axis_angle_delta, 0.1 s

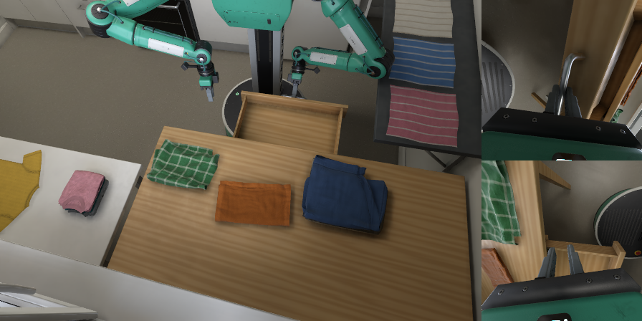R 418 -130 916, 25 5 -97, -95 -17 -25, 22. L 205 208 704, 72 0 -69, 69 0 72, 12. Base. Camera 1171 292 1984, -40 -19 -90, -24 97 -9

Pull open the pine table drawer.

right position: 0.0 0.0 0.0
left position: -1.1 0.1 0.1; rotation: 0.31 0.86 -0.41 0.8; gripper: 0.0
base: 0.0 0.0 0.0
